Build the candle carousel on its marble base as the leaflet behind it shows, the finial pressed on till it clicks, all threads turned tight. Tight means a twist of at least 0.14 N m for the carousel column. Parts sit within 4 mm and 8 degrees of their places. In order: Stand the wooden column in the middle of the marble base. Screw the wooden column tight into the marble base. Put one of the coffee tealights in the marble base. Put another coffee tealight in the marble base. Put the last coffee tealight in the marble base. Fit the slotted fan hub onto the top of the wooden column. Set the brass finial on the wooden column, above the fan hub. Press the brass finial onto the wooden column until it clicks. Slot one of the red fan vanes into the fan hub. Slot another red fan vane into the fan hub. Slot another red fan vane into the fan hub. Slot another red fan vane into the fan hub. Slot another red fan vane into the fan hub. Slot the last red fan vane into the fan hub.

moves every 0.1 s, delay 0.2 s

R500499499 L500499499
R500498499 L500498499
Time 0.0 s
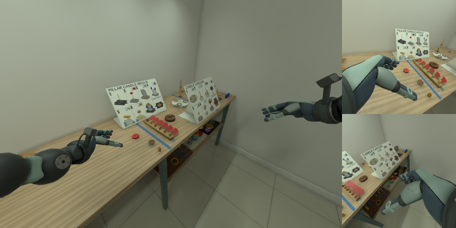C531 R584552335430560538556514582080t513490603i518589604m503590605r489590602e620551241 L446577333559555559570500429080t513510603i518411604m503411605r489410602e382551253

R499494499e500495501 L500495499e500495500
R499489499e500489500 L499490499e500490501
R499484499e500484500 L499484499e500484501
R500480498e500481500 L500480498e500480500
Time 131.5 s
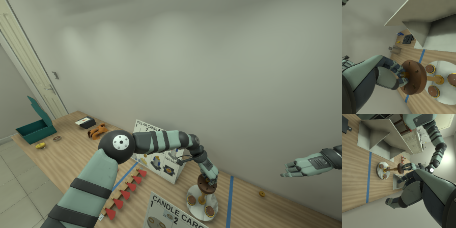C531 R617607315492593536402499480033t513507604i513571605m505536562r491534555e615544244 L543632324517598510435504576009t513476604i520450606m506457605r492464547e463559304

Lt501503500i499497500m500496500
Lt500506500i500492499m500489500r500501502
L499499499t500509500i500488498m500481500r500501504
Li500489499m500479500r500501504
Lt500504500i500495500m500490500r500501505
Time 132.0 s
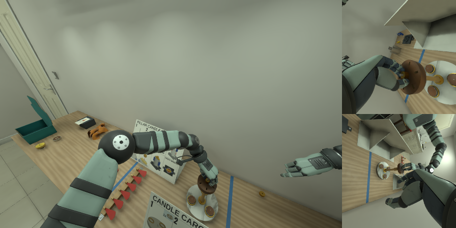C531 R617607315492593536402499480033t513507604i513571605m505536562r491534555e615544244 L543632324517598509435504576024t513481604i520443605m506447604r492465549e463559304

L499497498t500501500i500500501m500499501r500501504
L498490498t500503500i500498501m500500501r500501504
L495481499499498500500t500505500i500496500m500497500r500500502
L483474500497493500500t500504500m500496500
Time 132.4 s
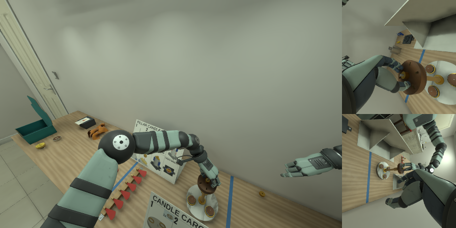C531 R617607315492593536402499480033t513507604i513571605m505536562r491534555e615544244 L543630323517598509435504576035t513485604i520437606m506437605r492466554e463558304

L469471502495487501500t500501500
L453474503493483500500e447489500
L443479504493481500500e438494497
L437486505493481500500
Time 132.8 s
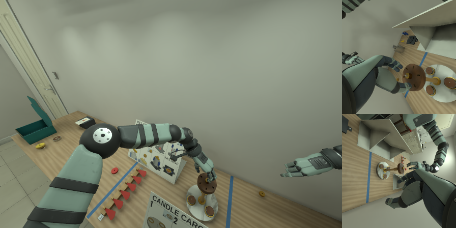C531 R616607315492593536402499480033t513507604i513571605m505536562r491534555e614544244 L534621324515599507425507566043t513489604i520434605m506433605r492466555e454553304

L436492504494482500500
L435500503495483501500
L435505503496484501500
L436509503497485501500
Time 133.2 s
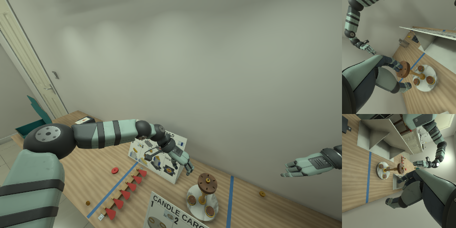C531 R617607315492593536402499480033t513507604i513571605m505536562r491534555e615544244 L509616326515599501410513543042t513488604i520433605m506433605r492466555e428550300

L435513503498485501500e453511475
L436516502498486501500
L438519502499486501500
L439521502499487502500
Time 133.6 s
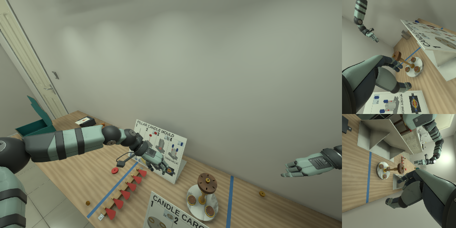C531 R617607315492593536402499480033t513507604i513571605m505536562r491534555e615544244 L479621328513599501403513519042t513488604i520433605m506433605r492466555e402554287

L440522502499488502500
L440525501499488503500
L440527500499488503500
L442527500500489503500e481519479
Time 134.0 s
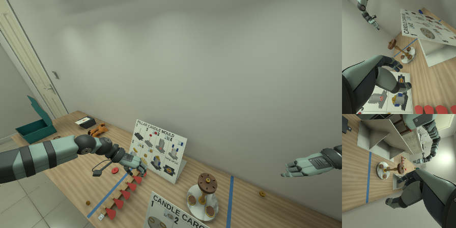C531 R617607315492593536402499480033t513507604i513571605m505536562r491534555e615544244 L457629329511599501401511503042t513488604i520433605m506433605r492466555e392558279

L442528500500489503500
L442530500499489503500
L443530499499489503500
L444531498500490503500
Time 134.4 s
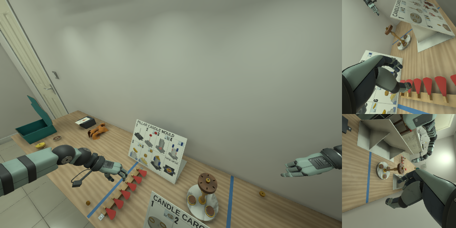C531 R617606315492593536402499480033t513507604i513571605m505536562r491534555e616544245 L433641329507600502401508486042t513488604i520433605m506433605r492466555e383565269

L444531498500490503500
L444531497499490503500
L445531496499490503500
L450527495500491503500
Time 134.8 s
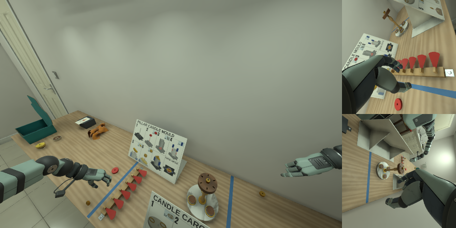C531 R617606315492593536402499480033t513507604i513571605m505536562r491534555e616544245 L406656328503600501405503470042t513488604i520433605m506433605r492466555e380572264

L456523495499492502500
L467516495499494501500
L475512496500495501500
L486506498
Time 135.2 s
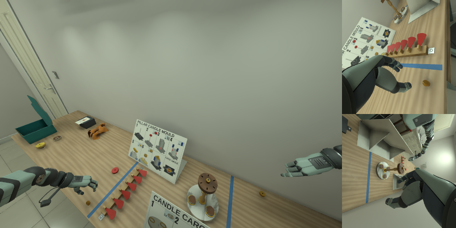C531 R617606315492593536402499480033t513507604i513571605m505536562r491534555e616544245 L389665326500600500408500460042t513488604i520433605m506433605r492466555e380575264

L493502498500499500500
hold
L499499499
hold
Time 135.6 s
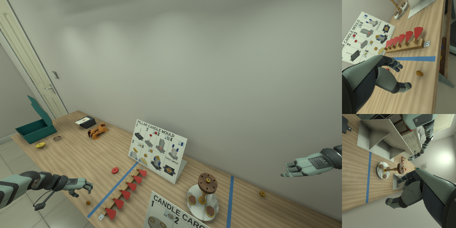C531 R617606315492593536402499480033t513507604i513571605m505536562r491534555e616544245 L383668326500600500410500457042t513488604i520433605m506433605r492466555e380578265

hold
L501499499
hold
L502499499
L503499499
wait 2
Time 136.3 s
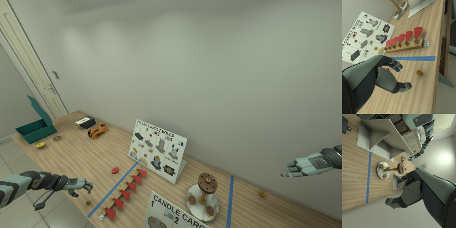C531 R617606315492593536402499480033t513507604i513571605m505536562r491534555e616544245 L384668326500600500410500457042t513488604i520433605m506433605r492466555e380578265

hold
L502506496500499500500t500497500i500502500m500502500
L503513492t500494500i500505500m500505500
L505520490
L506523490t500495500i500505500m500505500
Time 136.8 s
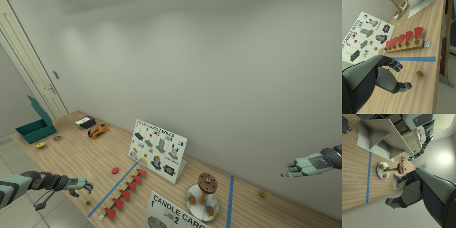C531 R617606315492593536402499480033t513507604i513571605m505536562r491534555e616544245 L384669325500600500410500457041t513488604i520434605m506433605r492466555e380578265

L506522492t500496500i500505500m500505500
L505519494t500496500i500505500m500505500
L503513496501500500500t499496500i500505500m500505500
L502509497t499496500i500505500m500505500
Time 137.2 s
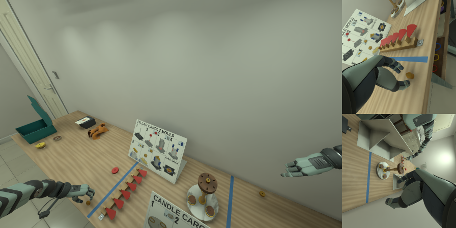C531 R617606315492593536402499480033t513507604i513571605m505536562r491534555e616544245 L387679322500600500410500457028t513481605i520441605m506440605r492466555e380582266

L501504498t500496500i500505500m500505500
Lt500496500i500505500m500505500
Lt500496500i500505500m500505500
Lt500495500i500505500m500505500
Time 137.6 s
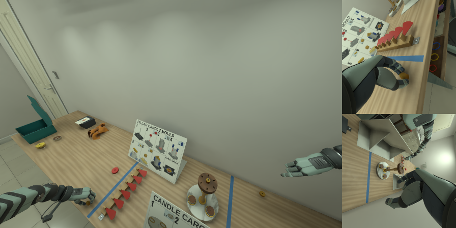C531 R617606315492593536402499480033t513507604i513571605m505536562r491534555e616544245 L387682321500600500410500457019t512477605i520446605m506446605r492466555e380584266

Lt500495500i500505500m500505500
L501499499t500499500i499501500m500501500
Lt501493498i499503499m500502499
Lt501487496i498505498m499505497r500500498
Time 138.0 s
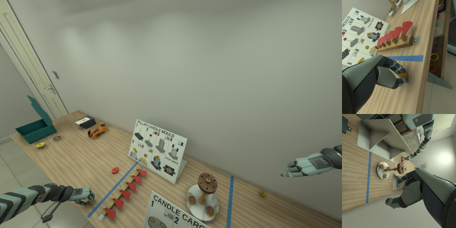C531 R617606315492593536402499480033t513507604i513571605m505536562r491534555e616544245 L387682321500600500410500457011t512475605i521450606m506450606r492466555e380584266

Lt502484494i498507497m499507496
L500499499i498508497r500500497
Lt501485495i499509497m500507497
L499499499r500500498
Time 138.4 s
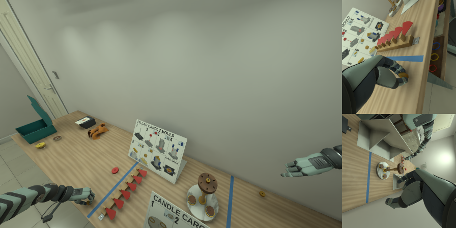C531 R617606315492593536402499480033t513507604i513571605m505536562r491534555e616544245 L387683321500600500410500457009t513473604i520450606m505451605r492466554e380584266

Lr500500498
hold
Lr500500498
hold
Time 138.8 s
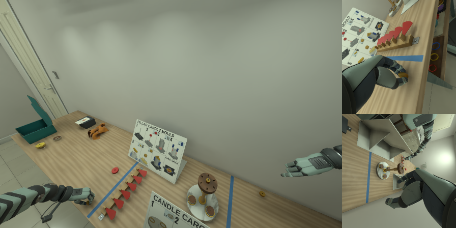C531 R617606315492593536402499480033t513507604i513571605m505536562r491534555e616544245 L387682321500600500410500457009t512473604i521451606m505451605r492466551e380584266

L503495499r500500498
L507487500
L517480500500501501500
L530476501499501502500r500499499e495490489
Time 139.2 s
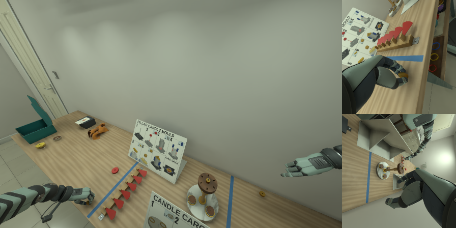C531 R617606315492593536402499480033t513507604i513571605m505536562r491534555e616544245 L388681321500600500410500457009t512473604i521451606m505451605r492466549e380582265

L543472502499502503500
L552469503499502503500
L558467503499502503500
L559468503499502503500r500499499
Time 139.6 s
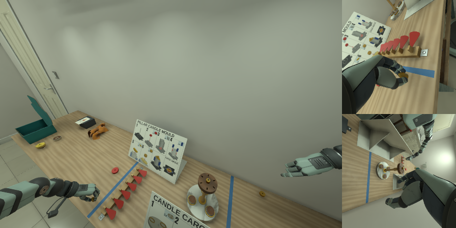C531 R617606315492593536402499480033t513507604i513571605m505536562r491534555e616544245 L399673322498600499409498458009t512473604i521451606m505451605r492465548e378579261

L560469503499502502500
L561469503499502501500
L561470503499502501500
L561470502499502501500
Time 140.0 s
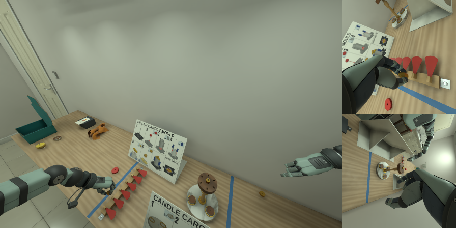C531 R617607315492593536402499480033t513507604i513571605m505536562r491534555e616544245 L426659324493600498408493461009t512473604i521451606m505451605r492464547e381572265

L560471502e523479531
L561471502e528478532
L561473502500500500500e532479533
L560474502e536480532
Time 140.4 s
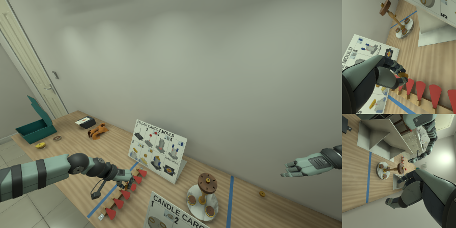C531 R617607315492593536402499480033t513507604i513571605m505536562r491534555e615544245 L448648325491600498408491463009t512473604i521451606m505451605r492464547e387564275

L561475502499500499500
L561475501499500498500
L561476501500499497500
L561477500501499497500
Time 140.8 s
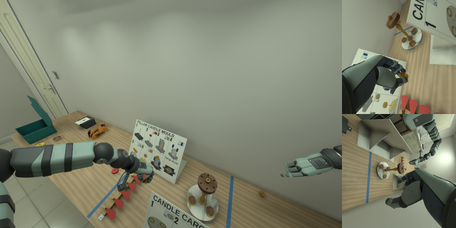C531 R617607315492593536402499480033t513507604i513571605m505536562r491534555e615544244 L477636327491600497408491463009t512473604i521451606m505451605r492464547e406553290

L562480499501499497500e547491520
L563481499501498496500
L563484497501497495500
L562487495501497494500
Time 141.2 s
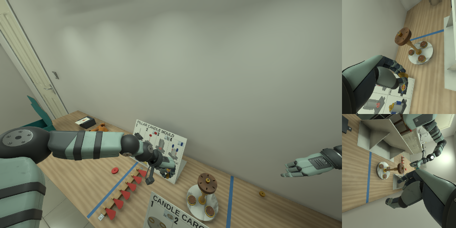C531 R617607315492593536402499480033t513507604i513571605m505536562r491534555e615544244 L499628328494600498408494462009t512473604i521451606m505451605r492464547e420549296

L559491493501497494500
L554494492501498496500e544504507
L544496492501499497500
L532497493
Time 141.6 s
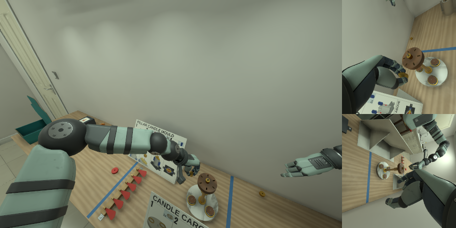C531 R617607315492593536402499480033t513507604i513571605m505536562r491534555e615544244 L529622326502600499409502458009t512473604i521451606m505451605r492464547e444547302

L521498495
L511499497
L504499498
hold
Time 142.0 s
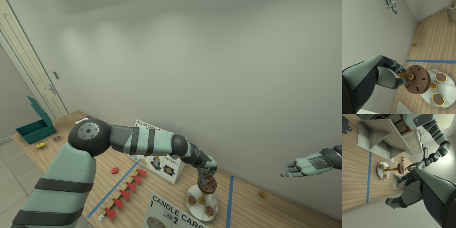C531 R617607315492593536402499480033t513507604i513571605m505536562r491534555e615544244 L541622324504600499410503457009t512473604i521451606m505451605r492464547e452548302

hold
hold
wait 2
L497500498
Lt503486496i498509497
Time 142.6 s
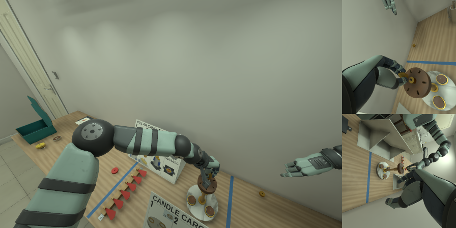C531 R617607315492593536402499480033t513507604i513571605m505536562r491534555e615544244 L543622324504600499410504457009t512473604i521451606m505451605r492464547e454548302

hold
hold
L497503500500500499500
L495507500
